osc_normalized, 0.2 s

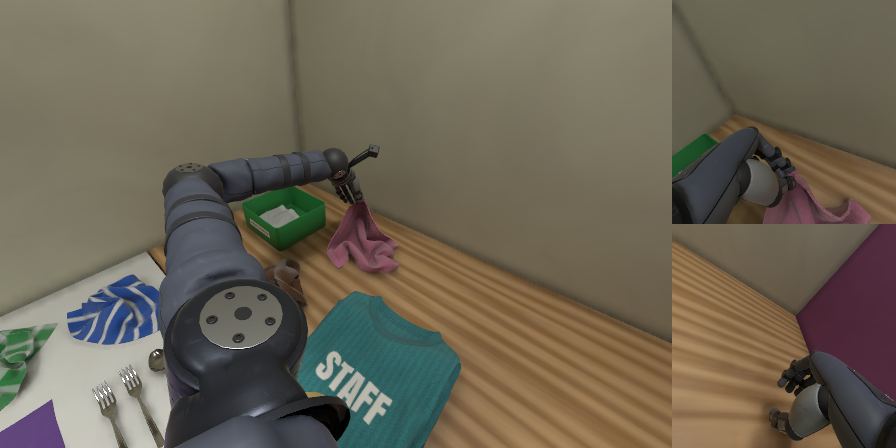R 410 -319 118, 17 -2 -98, 98 -5 17, 30, tips 15 24 124, 21 69 125, 4 70 125, -12 70 122, -27 72 109. L 484 692 173, 41 -11 -91, -33 -94 -4, 0, tips 15 -36 124, 22 -51 126, 6 -50 126, -12 -47 122, -28 -49 109. Base. Head 63 35. Camera 90 79 590, 37 73 -58, 89 -45 0

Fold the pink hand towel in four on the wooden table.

[0.000, 0.000, 0.000, 0.000, 0.000, 0.000, 0.37, 0.000, 0.000, 0.000, 0.000, 0.000, 0.000, 0.000, 0.000, 0.000, 0.000, 0.000, 0.000, 0.000, 0.000, 0.000, -0.021, -0.077, 0.194, -0.031, -0.118, -0.047, 1.00, 0.000, 0.000, 0.000, 0.000, 0.000, 0.000, 0.000, 0.000, 0.000, 0.000, 0.000, 0.000, 0.000, 0.000, 0.000, 0.000, 0.000, 0.000, 0.000, 0.000]
